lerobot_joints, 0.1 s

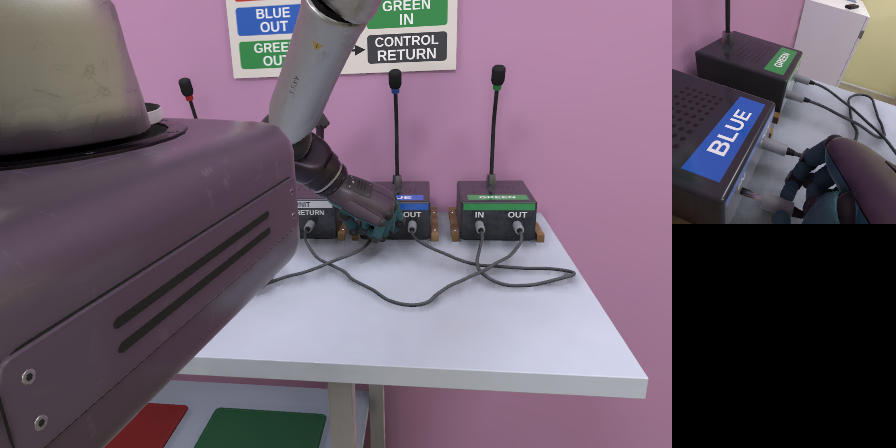R joints 16 81 41 78 69 -66 -13, 673 -12 20, 40 5 -92, 11 -99 -1, 2, tips 18 34 106, 19 57 108, 7 45 63, -10 43 55, -22 42 50. Torso joints 760. Base. Camera -139 -214 328, 90 30 -32, 30 -95 -5
{"j1.pos": 16.0, "j2.pos": 80.9, "j3.pos": 40.7, "j4.pos": 78.0, "j5.pos": 69.2, "j6.pos": -65.8, "j7.pos": -13.4, "grip.pos": 2, "thumb_x.pos": 18.3, "thumb_y.pos": 33.9, "thumb_z.pos": 106.3, "index_x.pos": 18.9, "index_y.pos": 56.5, "index_z.pos": 108.0, "middle_x.pos": 6.6, "middle_y.pos": 44.9, "middle_z.pos": 62.9, "ring_x.pos": -9.8, "ring_y.pos": 43.1, "ring_z.pos": 55.3, "little_x.pos": -21.7, "little_y.pos": 41.7, "little_z.pos": 50.3, "t1.pos": 760.0, "forward.pos": 0.0, "left.pos": 0.0, "turn_left.pos": 0.0}

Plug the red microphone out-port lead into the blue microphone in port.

{"j1.pos": 15.9, "j2.pos": 80.9, "j3.pos": 40.7, "j4.pos": 77.8, "j5.pos": 69.3, "j6.pos": -65.9, "j7.pos": -13.5, "grip.pos": 0, "thumb_x.pos": 18.9, "thumb_y.pos": 42.0, "thumb_z.pos": 102.3, "index_x.pos": 20.4, "index_y.pos": 48.5, "index_z.pos": 102.9, "middle_x.pos": 6.6, "middle_y.pos": 44.9, "middle_z.pos": 62.8, "ring_x.pos": -9.9, "ring_y.pos": 43.3, "ring_z.pos": 55.1, "little_x.pos": -21.3, "little_y.pos": 41.7, "little_z.pos": 50.3, "t1.pos": 760.0, "forward.pos": 0.2, "left.pos": 0.0, "turn_left.pos": 0.0}
